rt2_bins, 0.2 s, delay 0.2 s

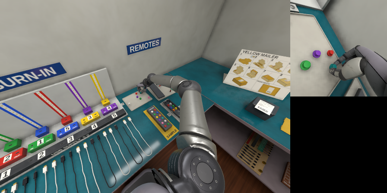R 609 -363 22, 0 0 -100, 96 28 0, 2, tips 13 29 104, 13 50 105, 5 37 60, -8 34 53. Base. Head -36 47. Camera 116 -49 591, 55 -40 -73, -59 -81 0

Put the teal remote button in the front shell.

0 94 118 141 128 128 128 255 128 128 128 128 128 128 128 128 128 128 129 128 128 128 128 128 128
